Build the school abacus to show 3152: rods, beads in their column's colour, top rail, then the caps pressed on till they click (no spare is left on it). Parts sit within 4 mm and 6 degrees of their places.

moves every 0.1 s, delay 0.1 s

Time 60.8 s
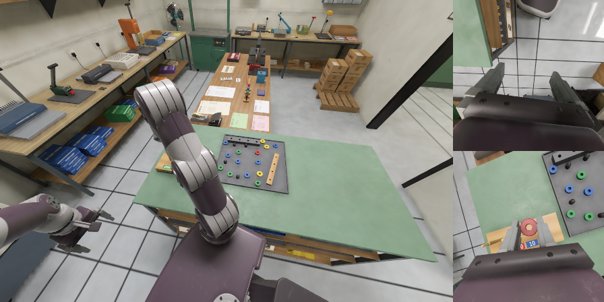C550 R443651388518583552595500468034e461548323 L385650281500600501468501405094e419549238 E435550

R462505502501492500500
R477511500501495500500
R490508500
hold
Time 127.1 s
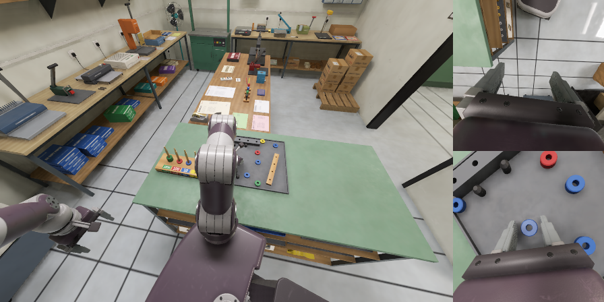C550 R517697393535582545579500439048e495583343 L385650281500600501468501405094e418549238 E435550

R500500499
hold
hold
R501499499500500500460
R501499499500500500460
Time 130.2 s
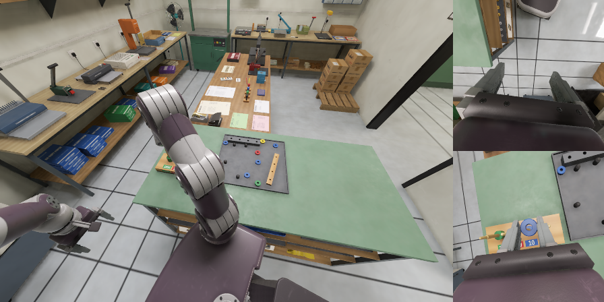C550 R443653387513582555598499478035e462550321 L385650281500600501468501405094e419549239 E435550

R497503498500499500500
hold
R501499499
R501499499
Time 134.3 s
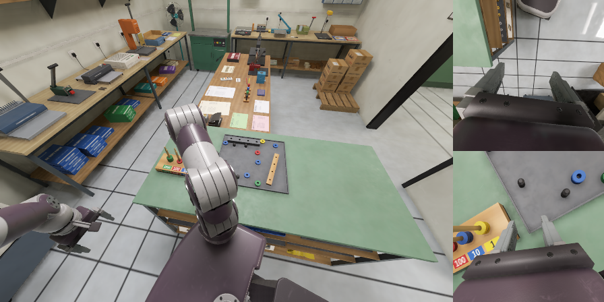C550 R485680363528585544584500446051e474562324 L385650281500600501468501405094e419549239 E435550

R558505505501517498500
R558504505502517498500
R557505504502517497500
R556508503502517497500
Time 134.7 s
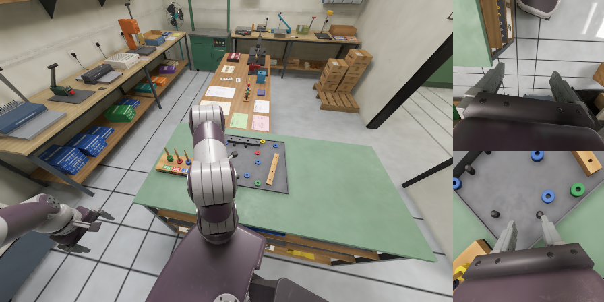C550 R508683365539585537569500427051e487565329 L385650281500600501468501405094e418549239 E435550

R551511503502515497500
R536515502502511497500
R519516501502506498500
R508510500
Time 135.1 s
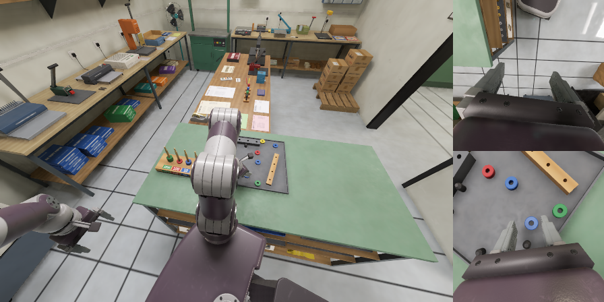C550 R527688367548583529553500415051e497572335 L385650281500600501468501405094e418549239 E435550

hold
hold
hold
R500506500499500500497
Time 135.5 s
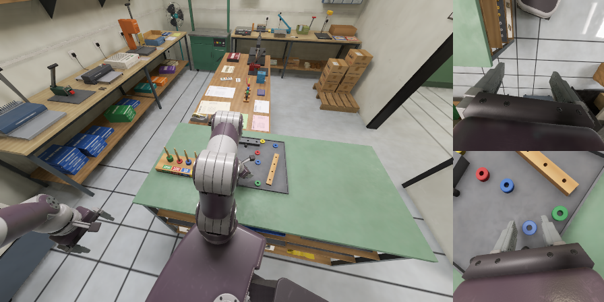C550 R529691367549582529551500414051e499575336 L385650281500600501468501405094e418549239 E435550

R500513501
R500516500
R500513499
R500508499
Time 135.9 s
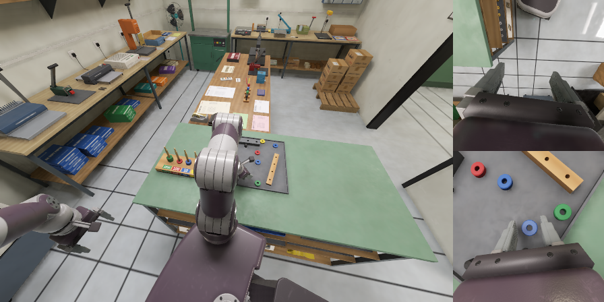C550 R529695367550582528551499414048e499579338 L385650281500600501468501405094e418549239 E435550

R500503499
hold
hold
R501499499500500500460
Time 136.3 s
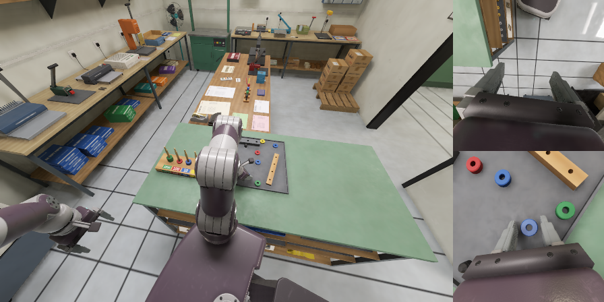C550 R529698368549582529551499414048e499581339 L385650281500600501468501405094e418549239 E435550

R501499499500500500460
R500499498500500500466
hold
R500499499
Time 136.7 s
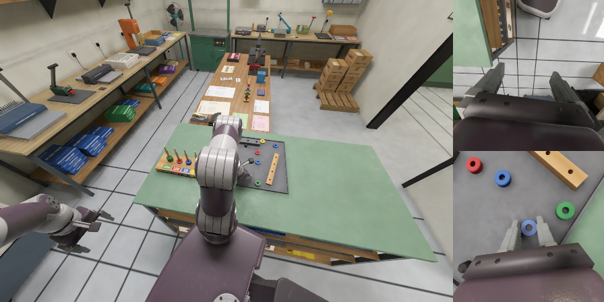C550 R529698367550582528551499414034e499581339 L385650281500600501468501405094e418549239 E435550

hold
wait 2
R500490499
R499480499
R491467500500498501500
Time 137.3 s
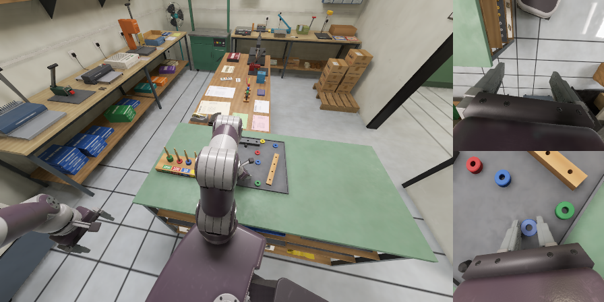C550 R529696367549582529551499414034e499580339 L385650281500600501468501405094e418549239 E435550

R481460502499495501500
R470460505498492501500
R462464508498490502500
R458467509498489502500
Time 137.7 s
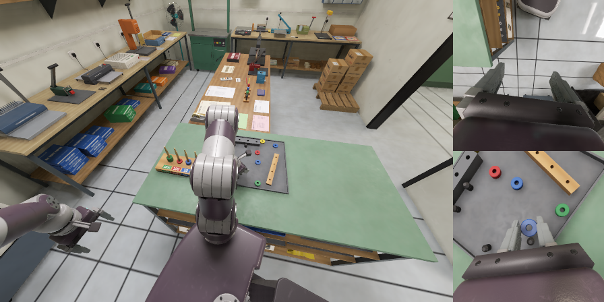C550 R522681369547583531557499418034e493566333 L385650281500600501468501405094e418549239 E435550

R457468509499488502500
R456469509499488502500
R454470509499488502500
R453473509499487501500
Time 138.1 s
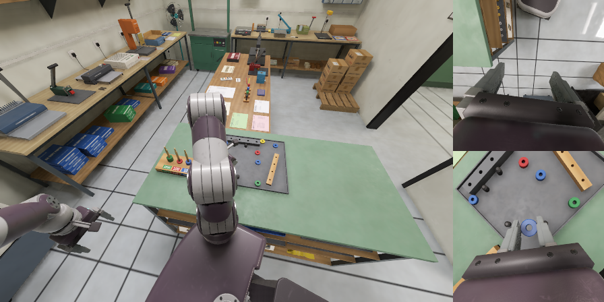C550 R504668373539584537569499428034e485554326 L385650281500600501468501405094e418549239 E435550

R452475510499486501500
R450478510500486501500
R449481510500486501500
R447484510501486501500
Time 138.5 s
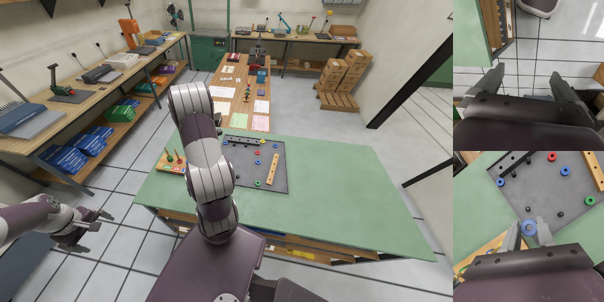C550 R484658377531585543582499442034e478547321 L385650281500600501468501405094e419549239 E435550

R446487510501485501500
R445491511502485500500
R445494510502485500500
R447497510502485500500
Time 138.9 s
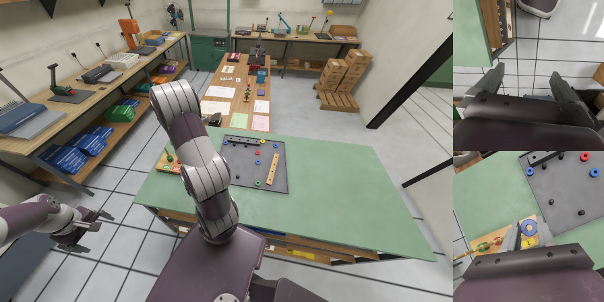C550 R462653382522584549592499460034e470546320 L385650281500600501468501405094e419549239 E435550

R451500509502486500500
R464506506502490500500
R479511503502494500500
R491508501
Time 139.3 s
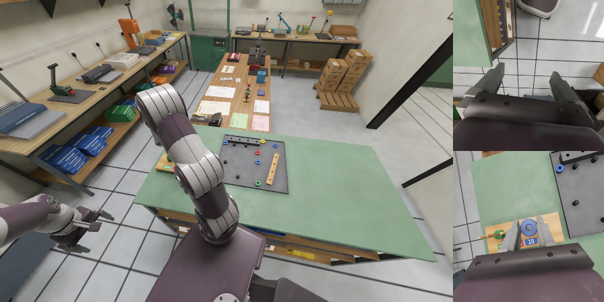C550 R443653386514583554597499477034e462550321 L385650281500600501468501405094e419549239 E435550

hold
hold
hold
hold
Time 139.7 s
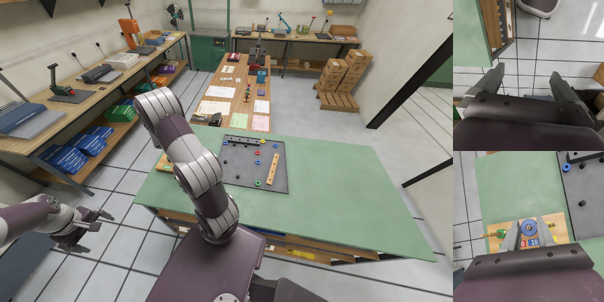C550 R440656387512582555598500479034e460552322 L385650281500600501468501405094e419549239 E435550

R500503498
R500507498500499500500
R500512499
R500517499
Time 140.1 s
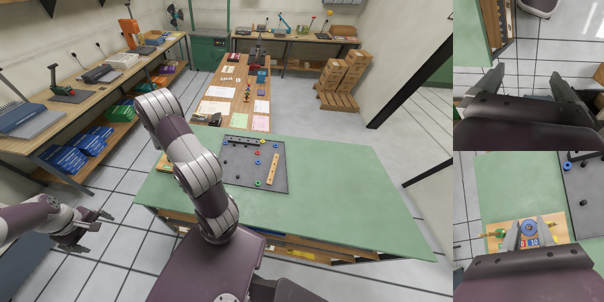C550 R440658386512582555598499480034e460553323 L385650281500600501468501405094e419549239 E435550

R500524499
R499530499
R500537499
R501541499
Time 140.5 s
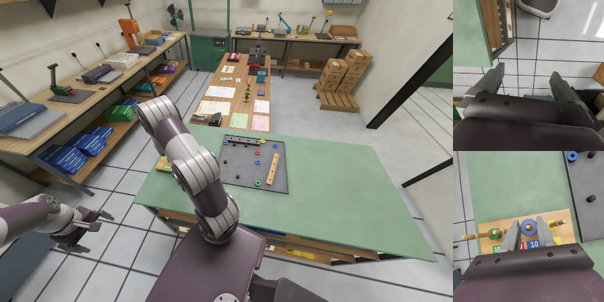C550 R440670387512583555598499480034e456559327 L385650281500600501468501405094e419549239 E435550

R501536498e489528514
R501527497e492521510
R500514498e496511505
hold
